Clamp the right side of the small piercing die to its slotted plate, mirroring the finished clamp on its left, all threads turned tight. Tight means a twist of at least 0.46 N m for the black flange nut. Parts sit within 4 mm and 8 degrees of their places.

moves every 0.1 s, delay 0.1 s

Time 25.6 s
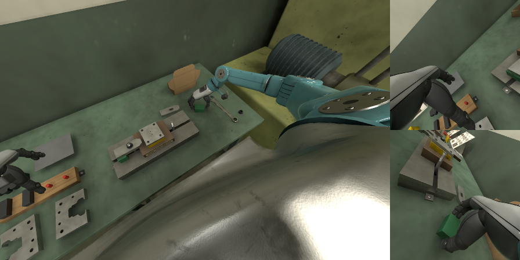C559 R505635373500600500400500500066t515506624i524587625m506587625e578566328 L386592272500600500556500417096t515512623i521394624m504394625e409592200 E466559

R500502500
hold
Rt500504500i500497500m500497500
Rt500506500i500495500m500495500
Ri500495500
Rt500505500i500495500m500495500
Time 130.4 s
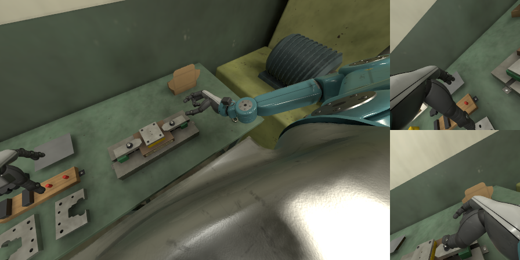C559 R492594338409538483483502599032t515514624i515579626m507543574e604546319 L386591272500600500556500417096t515512623i521394624m504394625e409592200 E466559

hold
hold
hold
hold
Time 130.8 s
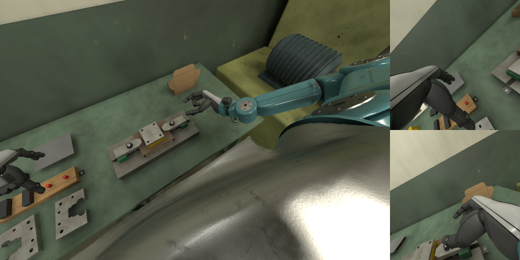C559 R492594338409538483483502599032t515514624i515579626m507543574e604546319 L386591272500600500556500417096t515512623i521394624m504394625e409592200 E466559

hold
hold
hold
hold
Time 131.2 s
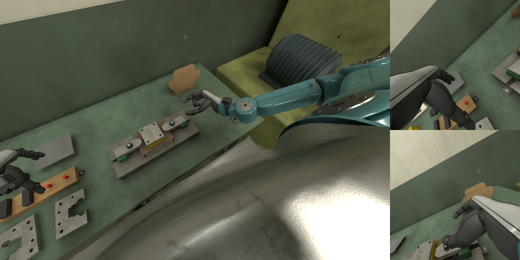C559 R492594338409538483483502599032t515514624i515579626m507543574e604546319 L386591272500600500556500417096t515512623i521394624m504394625e409592200 E466559

done
